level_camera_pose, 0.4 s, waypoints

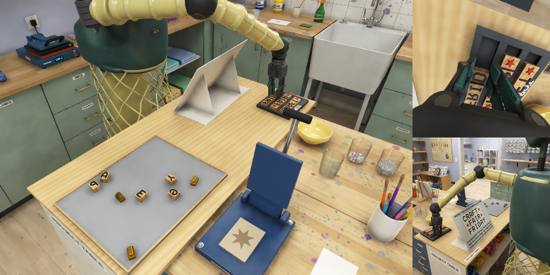R 353 725 1298, 6 100 -6, 77 -8 -64, 33. Base. Camera 770, 0 62 79, 100 0 0
R588681574506600494577492436033 B500500500

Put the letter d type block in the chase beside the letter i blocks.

R587683572500600500577500436024
